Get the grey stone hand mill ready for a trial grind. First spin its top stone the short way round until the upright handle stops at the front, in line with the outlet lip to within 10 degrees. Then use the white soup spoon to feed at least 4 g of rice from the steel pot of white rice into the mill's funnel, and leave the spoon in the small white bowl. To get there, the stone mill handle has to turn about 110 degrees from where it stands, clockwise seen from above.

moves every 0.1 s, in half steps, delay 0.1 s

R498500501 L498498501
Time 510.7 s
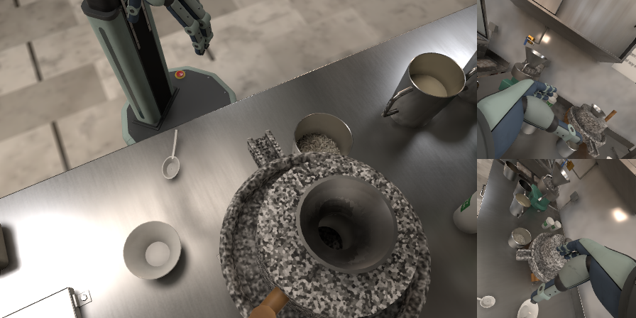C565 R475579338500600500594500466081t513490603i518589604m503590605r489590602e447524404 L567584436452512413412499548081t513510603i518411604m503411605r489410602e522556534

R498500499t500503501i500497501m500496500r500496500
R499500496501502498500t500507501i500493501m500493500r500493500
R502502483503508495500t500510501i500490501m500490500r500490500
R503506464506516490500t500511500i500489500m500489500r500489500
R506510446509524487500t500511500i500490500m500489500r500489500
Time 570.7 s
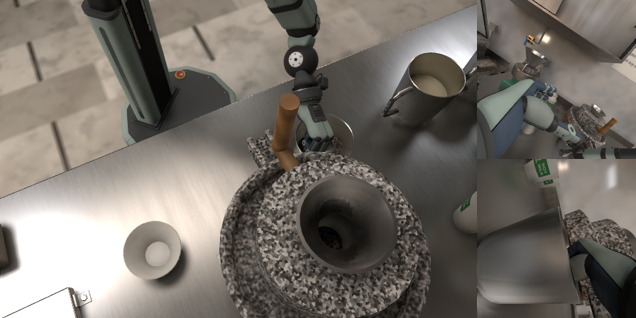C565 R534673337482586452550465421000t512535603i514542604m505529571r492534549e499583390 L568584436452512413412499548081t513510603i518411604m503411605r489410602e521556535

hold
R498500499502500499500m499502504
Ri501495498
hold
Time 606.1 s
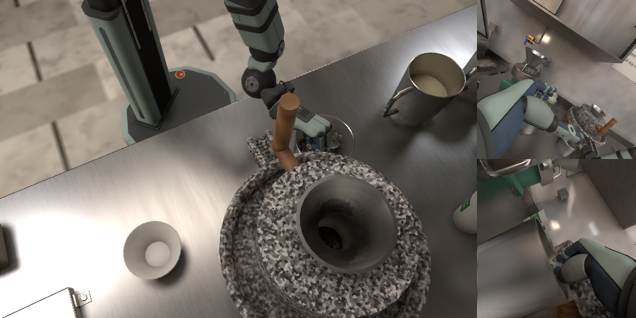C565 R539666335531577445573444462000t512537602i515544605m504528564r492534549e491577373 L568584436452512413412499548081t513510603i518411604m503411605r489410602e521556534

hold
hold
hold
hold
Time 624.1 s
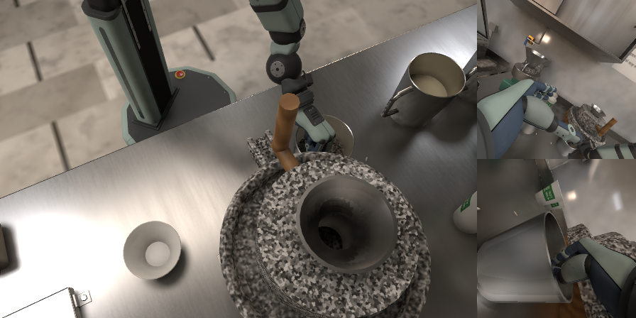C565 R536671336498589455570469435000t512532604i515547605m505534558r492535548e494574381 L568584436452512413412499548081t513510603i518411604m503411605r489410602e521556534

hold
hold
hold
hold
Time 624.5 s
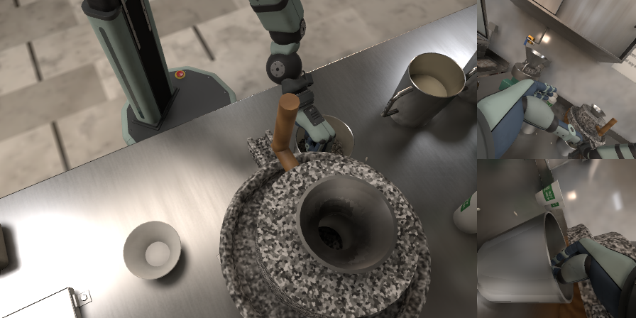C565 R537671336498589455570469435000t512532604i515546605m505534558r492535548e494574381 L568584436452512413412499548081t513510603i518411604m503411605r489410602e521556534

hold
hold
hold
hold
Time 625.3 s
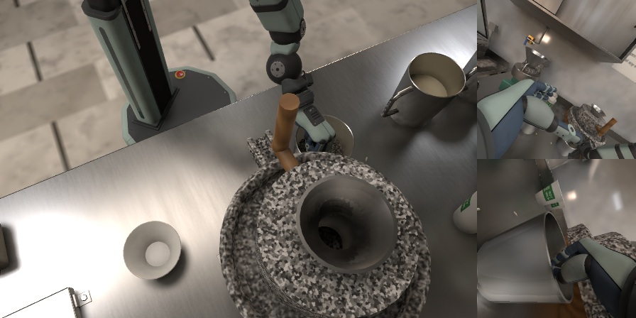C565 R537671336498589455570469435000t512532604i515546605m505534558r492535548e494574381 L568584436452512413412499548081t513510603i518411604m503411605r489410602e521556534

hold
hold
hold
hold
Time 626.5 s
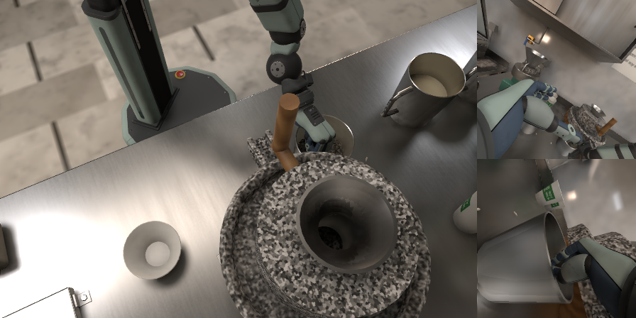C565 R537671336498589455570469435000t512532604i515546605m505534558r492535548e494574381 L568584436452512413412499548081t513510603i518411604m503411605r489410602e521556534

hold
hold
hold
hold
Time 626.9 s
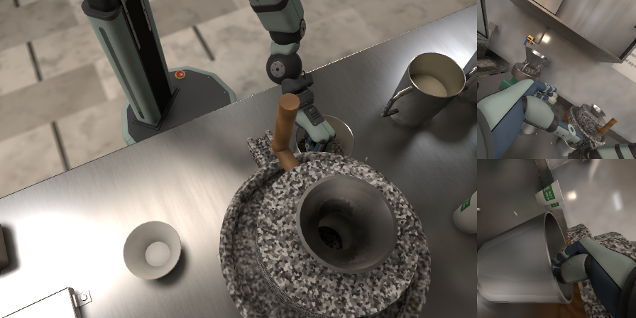C565 R537671336498589455570469435000t512532604i515546605m505534558r492535548e494574381 L568584436452512413412499548081t513510603i518411604m503411605r489410602e521556534

hold
hold
hold
hold
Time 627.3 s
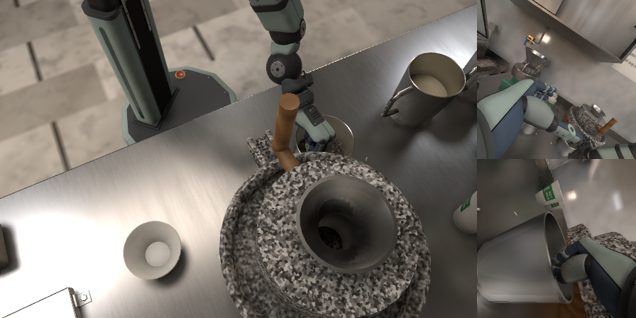C565 R537671336498589455570469435000t512532604i515546605m505534558r492535548e494574381 L568584436452512413412499548081t513510603i518411604m503411605r489410602e521556534

hold
hold
hold
hold
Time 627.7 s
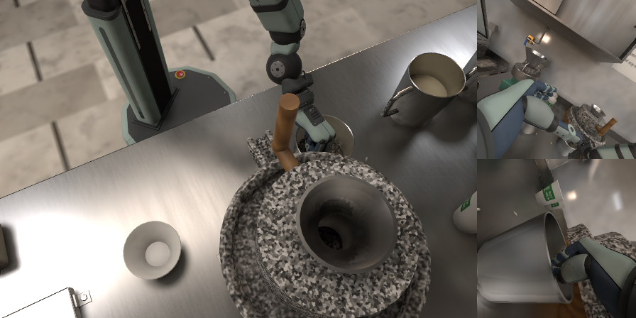C565 R537671336498589455570469435000t512532604i515546605m505534558r492535548e494574381 L568584436452512413412499548081t513510603i518411604m503411605r489410602e521556534

hold
hold
hold
hold
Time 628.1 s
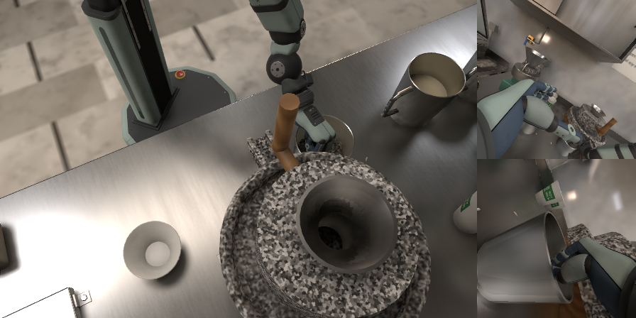C565 R537671336498589455570469435000t512532604i515546605m505534558r492535548e494574381 L568584436452512413412499548081t513510603i518411604m503411605r489410602e521556534

hold
hold
hold
hold
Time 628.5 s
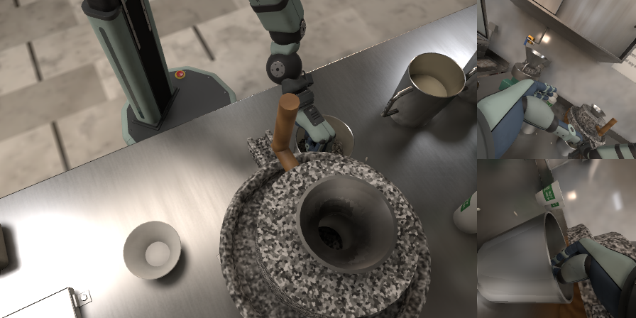C565 R537671336498589455570469435000t512532604i515546605m505534558r492535548e494574381 L568584436452512413412499548081t513510603i518411604m503411605r489410602e521556534

hold
hold
hold
hold
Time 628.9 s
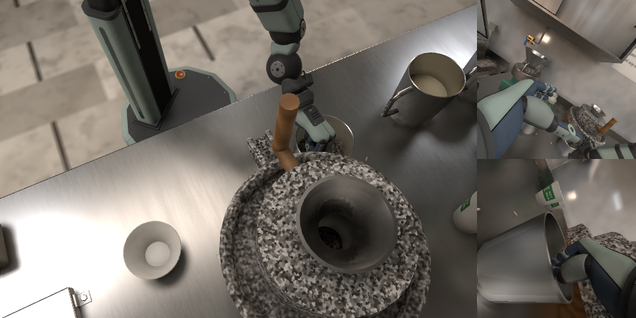C565 R537671336498589455570469435000t512532604i515546605m505534558r492535548e494574381 L568584436452512413412499548081t513510603i518411604m503411605r489410602e521556534

hold
hold
hold
hold
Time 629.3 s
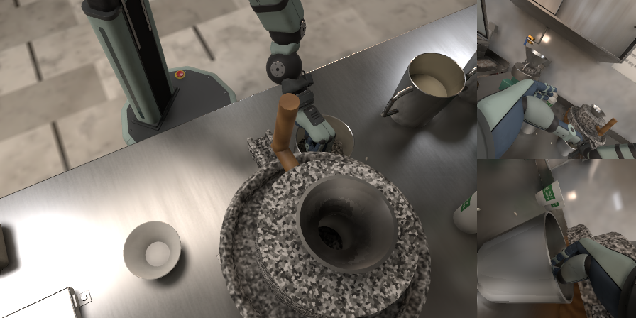C565 R537671336498589455570469435000t512532604i515546605m505534558r492535548e494574381 L568584436452512413412499548081t513510603i518411604m503411605r489410602e521556534

hold
hold
hold
hold
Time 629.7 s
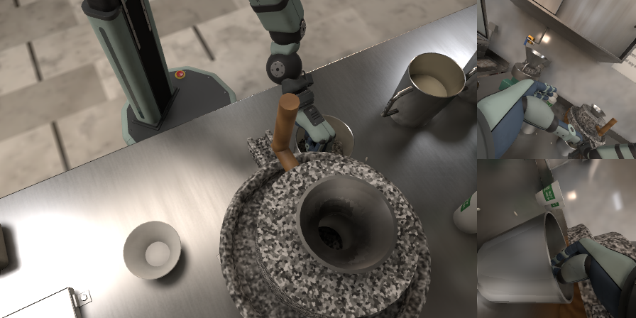C565 R537671336498589455570469435000t512532604i515546605m505534558r492535548e494574381 L568584436452512413412499548081t513510603i518411604m503411605r489410602e521556534

hold
hold
hold
hold
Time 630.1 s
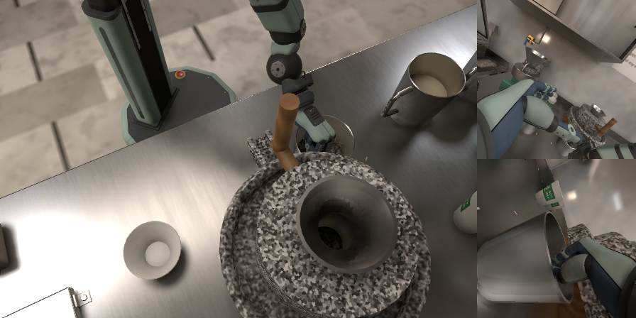C565 R536671336498589455570469435000t512532604i515546605m505534558r492535548e494574381 L568584436452512413412499548081t513510603i518411604m503411605r489410602e521556534

hold
hold
hold
hold
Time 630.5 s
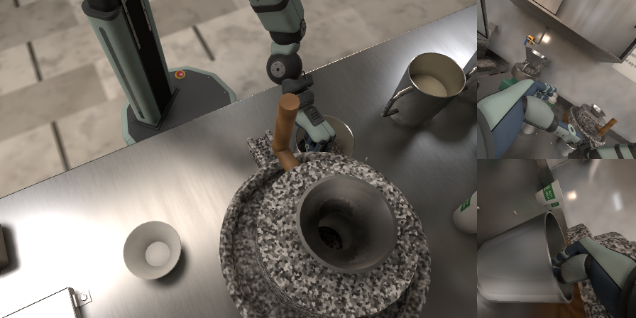C565 R536671336498589455570469435000t512532604i515546605m505534558r492535548e494574381 L568584436452512413412499548081t513510603i518411604m503411605r489410602e521556534

hold
hold
hold
hold
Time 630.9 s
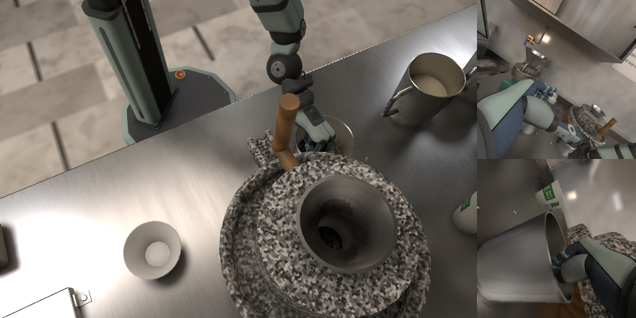C565 R536671336498589455570469435000t512532604i515546605m505534558r492535548e494574381 L568584436452512413412499548081t513510603i518411604m503411605r489410602e521556534

hold
R496502499502502499500
R496502499503506497500
R494500500505510495500
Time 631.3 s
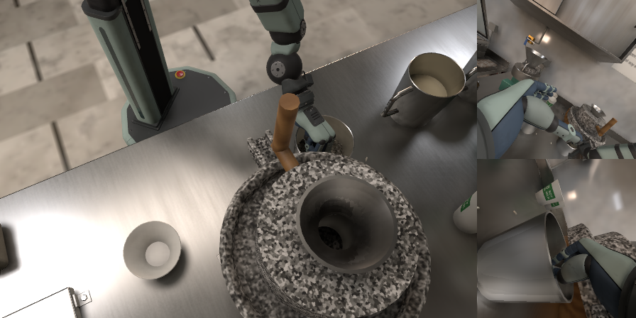C565 R536671336497589455570469435000t512532604i515547605m505534558r492535548e494574381 L568584436452512413412499548081t513510603i518411604m503411605r489410602e521556534

R490500501506514492500
R490496501506514490500
R492490500503510489500
R494486502501504489500
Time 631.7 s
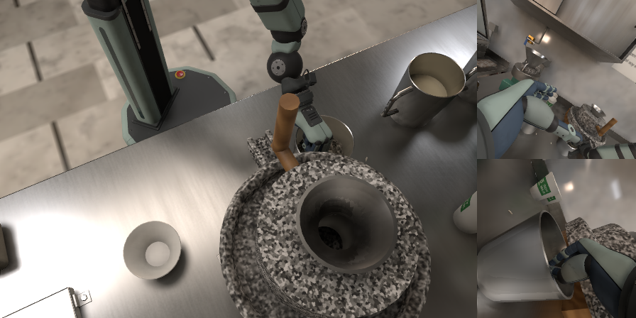C565 R535671336498591459561469428000t512532604i515546605m505534558r492535548e493574380 L568584436452512413412499548081t513510603i518411604m503411605r489410602e521556534

R495486504499502490500
R495486504499502490500
R495486504501500487500
R494486500504500484500
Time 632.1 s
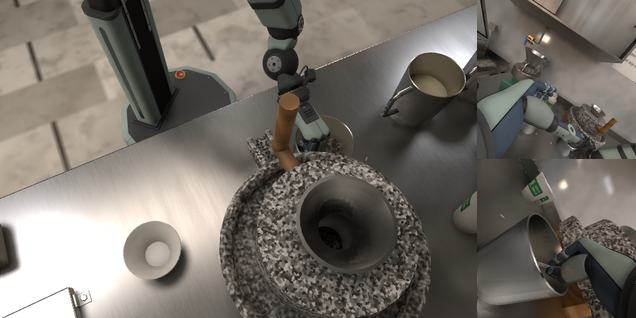C565 R534668336504591459557464426000t512533604i515546605m505534558r492535548e493572380 L568584436452512413412499548081t513510603i518411604m503411605r489410602e521556534

R493486498506500484500
R493492498505500488500
R496496499504500493500
hold
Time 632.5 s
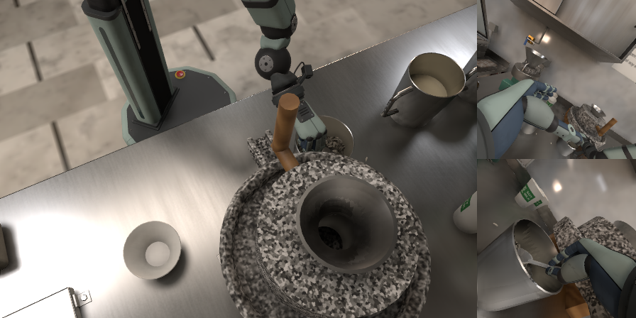C565 R534666336514592462553461425000t512533604i515546605m505534558r492535548e490569377 L567584436452512413412499548081t513510603i518411604m503411605r489410602e521556535

hold
hold
hold
hold
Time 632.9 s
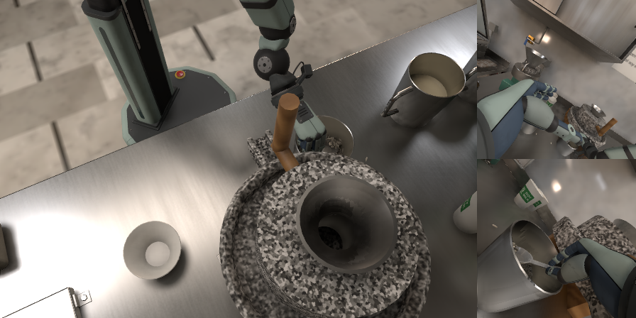C565 R534666336515592463552461424000t512533604i515546605m505534558r492535548e490569377 L568584436452512413412499548081t513510603i518411604m503411605r489410602e521556535

hold
hold
hold
hold
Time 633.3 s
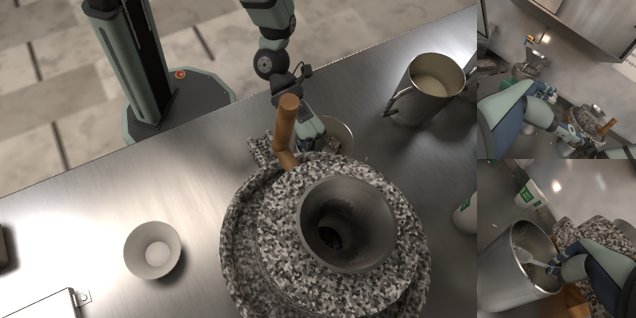C565 R534666336515592463552461424000t512533604i515546605m505534558r492535548e490569377 L568584436452512413412499548081t513510603i518411604m503411605r489410602e521556535

hold
hold
hold
hold
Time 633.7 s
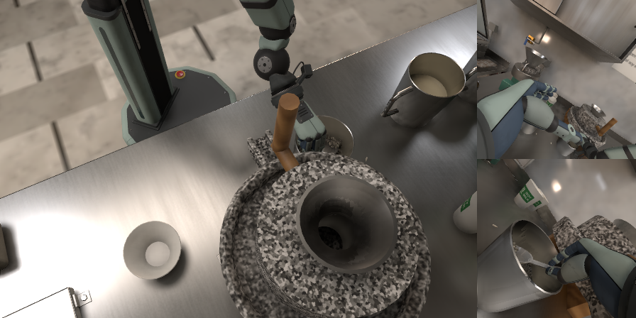C565 R534666336515592463552461424000t512533604i515546605m505534558r492535548e490569377 L568584436452512413412499548081t513510603i518411604m503411605r489410602e521556535

hold
hold
hold
hold
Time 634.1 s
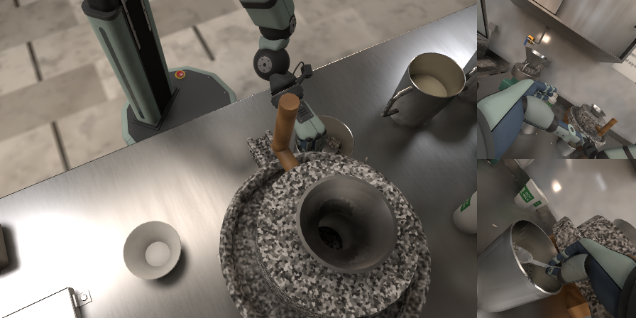C565 R534666336515592463552461424000t512533604i515546605m505534558r492535548e490569377 L568584436452512413412499548081t513510603i518411604m503411605r489410602e521556535

hold
hold
hold
hold
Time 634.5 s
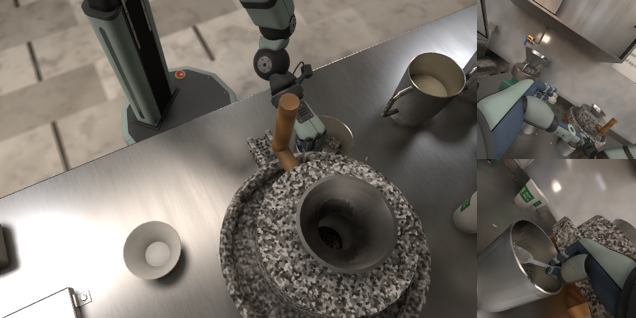C565 R534666336515592463552461424000t512533604i515546605m505534558r492535548e490569377 L568584436452512413412499548081t513510603i518411604m503411605r489410602e521556535

hold
hold
hold
hold
